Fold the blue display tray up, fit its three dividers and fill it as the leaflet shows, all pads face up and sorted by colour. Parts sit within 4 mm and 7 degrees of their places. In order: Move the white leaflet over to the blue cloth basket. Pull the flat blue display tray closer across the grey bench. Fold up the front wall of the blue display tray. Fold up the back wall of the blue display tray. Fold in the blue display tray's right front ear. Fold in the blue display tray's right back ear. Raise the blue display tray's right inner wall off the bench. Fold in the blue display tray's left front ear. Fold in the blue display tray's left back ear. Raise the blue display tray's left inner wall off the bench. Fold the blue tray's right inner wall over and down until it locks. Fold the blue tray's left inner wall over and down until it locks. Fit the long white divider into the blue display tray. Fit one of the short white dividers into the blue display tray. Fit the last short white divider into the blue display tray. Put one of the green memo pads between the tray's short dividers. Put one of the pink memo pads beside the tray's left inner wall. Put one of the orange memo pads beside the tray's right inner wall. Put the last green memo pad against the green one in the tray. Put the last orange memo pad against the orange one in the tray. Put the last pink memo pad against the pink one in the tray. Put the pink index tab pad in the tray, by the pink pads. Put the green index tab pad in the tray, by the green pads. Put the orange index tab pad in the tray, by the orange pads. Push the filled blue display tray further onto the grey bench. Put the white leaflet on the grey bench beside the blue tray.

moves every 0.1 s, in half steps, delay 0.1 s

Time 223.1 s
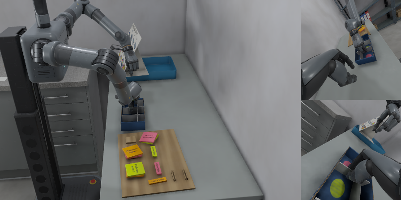C528 R464717632498599510490490599001t517535624i524551625m506553625r486543556e450610543 L465682685505600493453509588009t517472624i525435625m506456575r487460567e386589742

Rt500493500i501512500m500509500r500499504
Rt500494500i501511500r500499505
Rt500497500i501505499r500499505
Rr500499505
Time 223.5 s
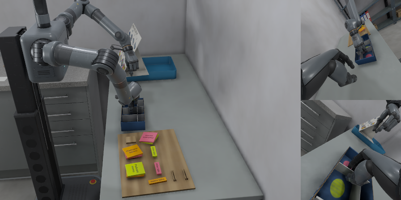C528 R464717632498599510490490599017t517530623i525563625m506562625r487542560e450610543 L465682685505600493453509588009t517472624i525435625m506456575r487460567e386589742

Rr500499505
Rt500501500r500499504
hold
hold
